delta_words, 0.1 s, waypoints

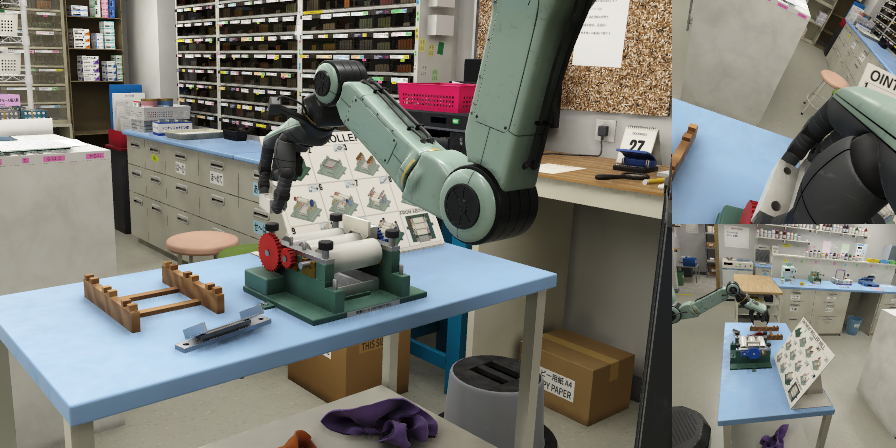R -112 236 1256, -23 97 3, -41 -12 90, 35, tips 21 18 149, 19 91 150, 8 54 76, -13 52 67. Base. Camera 420, 0 22 98, 100 -2 0

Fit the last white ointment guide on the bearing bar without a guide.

R right 35 down 13 near 24 tipnear 1 ccw 11 close 15t501527495i504474494m500499501r500500500 B500500500
